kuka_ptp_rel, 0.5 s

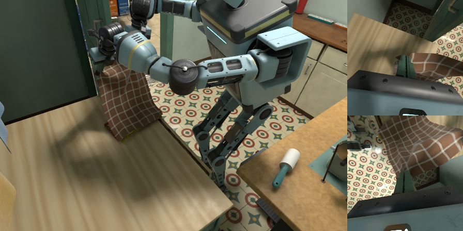R joints 110 45 -73 118 85 -98 -31, 466 -184 460, 20 4 -98, 96 20 21, 2. L joints 104 -2 -65 58 68 -75 -12, 638 -103 450, 30 -42 -86, -90 -42 -11, 1. Torso joints 440. Base. Camera 649 806 974, -27 -68 -68, -94 34 4

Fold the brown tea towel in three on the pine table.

R: PTP_REL {A1 -0.75, A2 0.08, A3 -1.09, A4 1.24, A5 -2.01, A6 -0.58, A7 1.46}
R: GRIP(0.0)
L: PTP_REL {A1 -1.31, A2 -0.27, A3 0.05, A4 0.09, A5 -0.45, A6 1.29, A7 0.12}
L: GRIP(0.0)
